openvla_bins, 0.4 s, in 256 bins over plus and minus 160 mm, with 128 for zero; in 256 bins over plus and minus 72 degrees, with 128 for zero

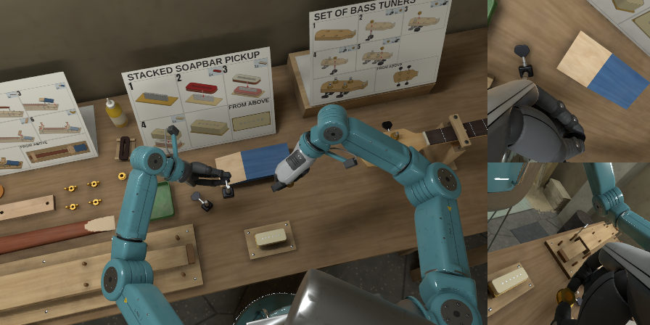R 113 52 1089, 0 37 93, -85 49 -19, 8, tips 18 30 107, 18 62 108, 6 44 64. L -50 37 1145, 99 9 12, 15 -38 -91, 0, tips 15 -39 124, 24 -54 125, 6 -54 125. Base. Camera 1273, 0 -36 -93

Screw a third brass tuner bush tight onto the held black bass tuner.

128 128 128 128 128 128 0 128 128 128 128 128 128 128 128 128 128 128 128 128 128 128 0 128 128 128 128 128 128 128 128 128 133 108 128
